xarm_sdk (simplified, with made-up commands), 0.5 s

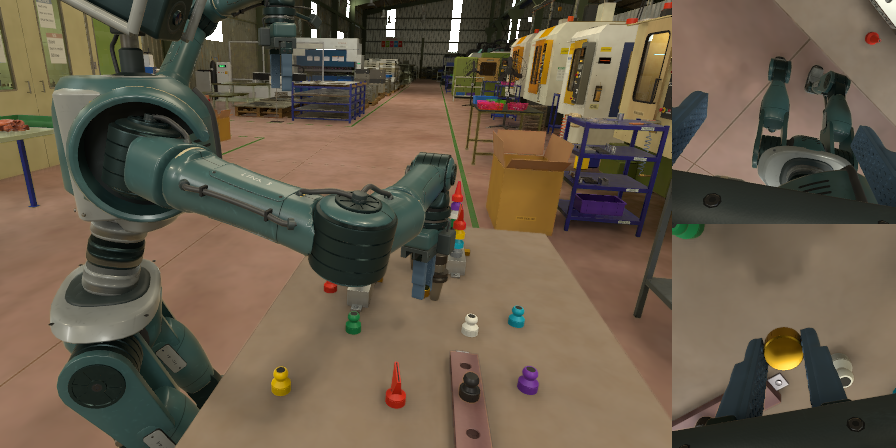R 480 -241 89, 0 -1 -100, 77 64 -1, 27. L 314 160 416, 0 0 -100, 0 -100 0, 110. Base. Camera 108 -860 457, 30 89 -34, 95 -31 2
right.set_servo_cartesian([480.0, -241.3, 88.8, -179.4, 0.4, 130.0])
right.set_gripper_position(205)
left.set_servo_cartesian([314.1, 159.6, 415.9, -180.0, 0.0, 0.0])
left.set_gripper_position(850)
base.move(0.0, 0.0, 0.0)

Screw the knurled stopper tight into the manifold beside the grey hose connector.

right.set_servo_cartesian([467.5, -127.6, 111.2, -179.8, -0.2, 184.8])
right.set_gripper_position(1)
left.set_servo_cartesian([314.0, 159.4, 416.1, -180.0, 0.0, 0.0])
